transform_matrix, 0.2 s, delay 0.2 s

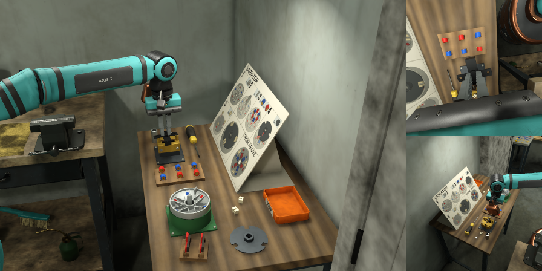R 564 398 139, 1 -4 -100, -95 -30 0, 11. Camera 748 -791 826, -4 86 -51, 100 4 -2
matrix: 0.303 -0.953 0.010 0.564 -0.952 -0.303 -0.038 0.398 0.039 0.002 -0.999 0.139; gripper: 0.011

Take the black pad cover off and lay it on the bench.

matrix: 0.422 -0.902 0.095 0.569 -0.878 -0.433 -0.206 0.275 0.227 0.004 -0.974 0.135; gripper: 0.000
